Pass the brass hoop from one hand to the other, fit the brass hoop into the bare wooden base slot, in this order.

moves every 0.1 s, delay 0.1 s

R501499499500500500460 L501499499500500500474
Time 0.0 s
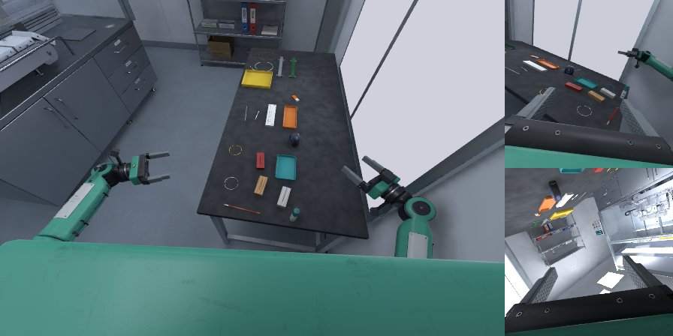C556 R587633345447507585416481449110e583649213 L416650356596508528529491405110e365623250

R499500499500499499460 L503500502500499501500
R496500500501498497460 L507502506499499503500
R491501502501496494460 L515507513498498507500
R486502504501494491474 L524511521496496510500
R482504506502492488500 L531514529495494513500
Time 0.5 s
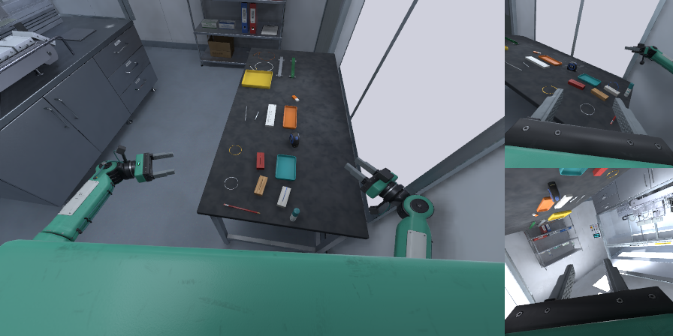C556 R584633346444510582417487446044e585648214 L420652360594515530532491406084e366623252

R479504507503491486500 L534516533494493515500
R477504507503491485500 L536517535494493515500
R477504506504491484500 L536517535494492514500
R477504506504490484500 L536517535494491514500
R477504506504490485500 L536517535494490513500
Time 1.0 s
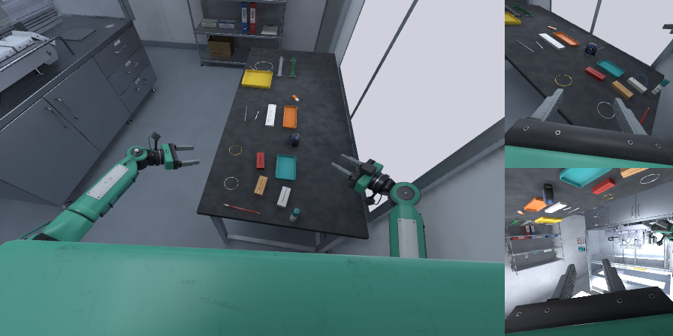C556 R571636350435523573428514432044e592647220 L440663379581543539547490412084e371622270

R477504507505490486500 L536517535494489512500
R477503507506490486500 L536517535494489511500
R478503507506490486500 L535516536495488510500
R478503506507490486500 L535516536496487509500e535501537
R478503506507490486500 L534517535497487509500e541504534
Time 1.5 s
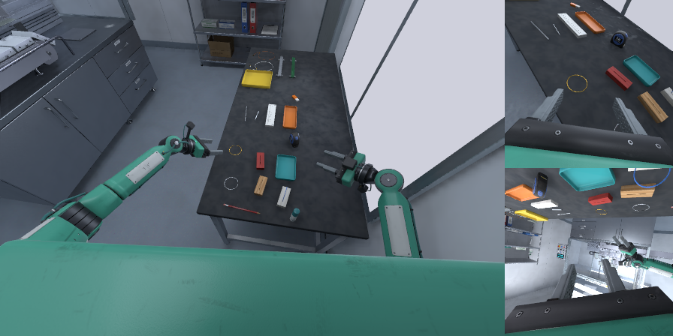C556 R559638354430533564448538423044e596646229 L458672398563560549565493425084e384621289

R477503506507490487500 L534519534497487509500
R478503507508489487500 L528523530497488508500
R478503507508489487500 L520527522497491507500
R480502506508490489500 L511526514498494506500
R482501504507491490500 L506519508499496504500
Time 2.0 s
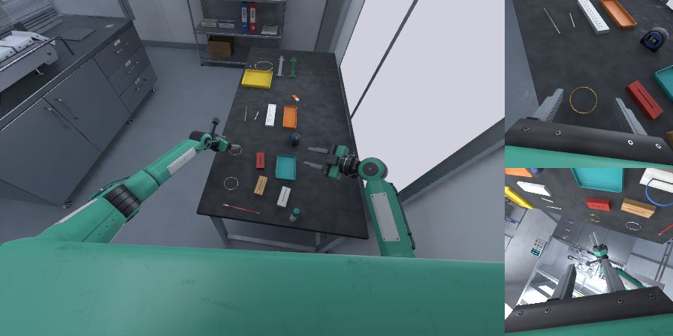C557 R548640358428542555474558423044e598645238 L471684412545570555578499437084e405623301

R486500503505493493500 L502510503499498502500
R491500502503496495500 L500503500
R494500501502498497500 L500500499
hold
hold
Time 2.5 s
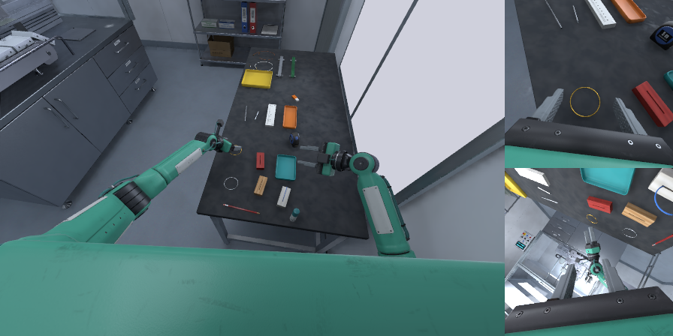C557 R543641359428545553485564425044e599644242 L472687413543571555579500438084e408623302

hold
hold
R500499498
L499498498
R499498498
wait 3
